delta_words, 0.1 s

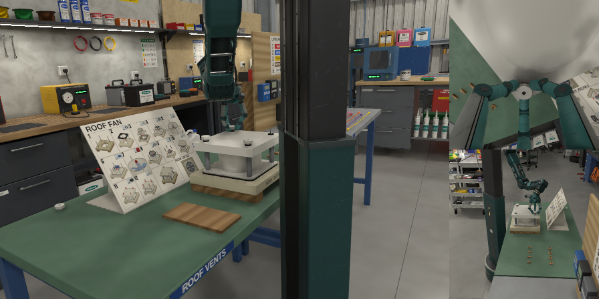R 12 243 1241, 0 100 0, -100 0 7, 24, tips 0 -19 152, 17 10 152, -19 11 152. Base. Camera 1233, -2 26 97, 100 6 0

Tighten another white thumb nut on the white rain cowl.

R right 1 up 1 away 1 ccw 14 open 2t500498500i500500499m498501500 B500500500
